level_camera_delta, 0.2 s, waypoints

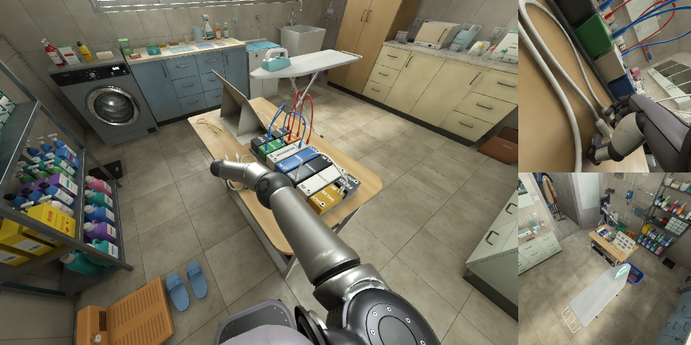R -15 612 476, 28 96 -8, 89 -23 40, 23, tips 13 14 90, 14 63 91, 6 36 61, -8 33 54. Base. Head -18 48. Camera 1375, 0 74 67, 100 0 0

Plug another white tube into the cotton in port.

R500501500500500500499t501500500i500497500m500500500r500500500 B500500500 E499500
